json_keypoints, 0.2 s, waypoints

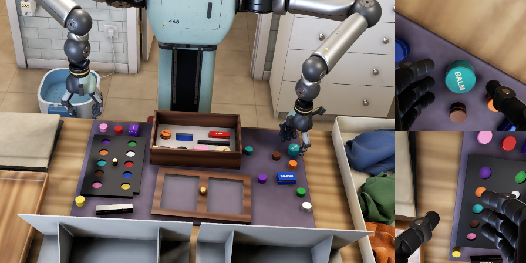R 413 -332 177, 1 1 -100, -17 98 1, 50, tips 0 -35 145, 23 33 146, 0 33 146, -23 33 146. L 394 372 52, 0 0 -100, 92 40 0, 62, tips 0 41 145, 23 -39 146, 0 -39 146, -23 -39 146. Base. Camera 1822 -46 1314, -76 4 -65, 1 100 6
{"right": {"points": [412.7, -332.5, 297.3, 419.4, -365.8, 177.0, 407.3, -297.3, 177.5], "thumb": [0.0, -34.7, 144.9], "index": [23.0, 32.6, 146.5], "middle": [0.0, 32.6, 146.5], "ring": [-23.0, 32.6, 146.5]}, "left": {"points": [393.8, 372.0, 172.0, 431.0, 388.5, 52.0, 356.1, 355.6, 52.1], "thumb": [0.0, 40.9, 145.2], "index": [23.0, -38.7, 146.4], "middle": [0.0, -38.6, 146.4], "ring": [-23.0, -39.0, 146.5]}, "base": [0.0, 0.0, 0.000]}

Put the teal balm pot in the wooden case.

{"right": {"points": [412.9, -332.5, 297.1, 419.7, -365.9, 176.9, 407.5, -297.2, 177.4], "thumb": [0.0, -34.7, 145.0], "index": [23.0, 32.9, 146.5], "middle": [0.0, 32.9, 146.5], "ring": [-23.0, 32.9, 146.5]}, "left": {"points": [393.6, 371.7, 162.6, 427.3, 386.5, 42.6, 359.6, 356.9, 42.6], "thumb": [0.0, 35.7, 145.1], "index": [23.0, -33.9, 146.4], "middle": [0.0, -33.8, 146.4], "ring": [-23.0, -34.5, 146.5]}, "base": [0.1, -0.1, 0.000]}
